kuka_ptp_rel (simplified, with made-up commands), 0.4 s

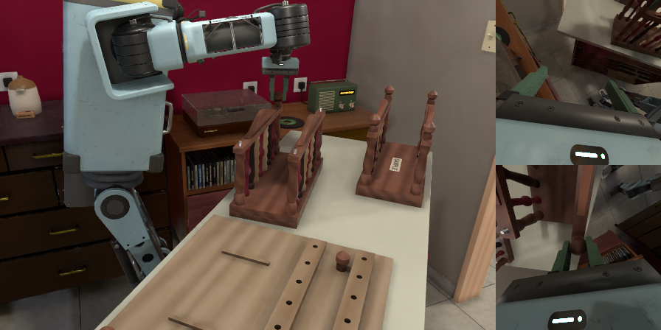R joints 107 13 -100 86 -81 83 2, 459 -23 232, -2 -1 -100, -94 35 1, 28. L joints 127 104 -110 136 96 -60 -7, 339 351 296, 49 -42 -76, -64 -77 0, 110. Torso joints 513. Base. Camera -118 -1178 585, 35 84 -42, 93 -37 2

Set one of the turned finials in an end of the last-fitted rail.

R: PTP_REL {A1 -0.02, A2 -0.07, A3 -0.10, A4 -0.05, A5 -0.10, A6 0.04, A7 -0.18}
R: GRIP(44.1)
L: PTP_REL {A1 0.01, A2 0.06, A3 0.02, A4 0.04, A5 0.01, A6 -0.03, A7 -0.02}
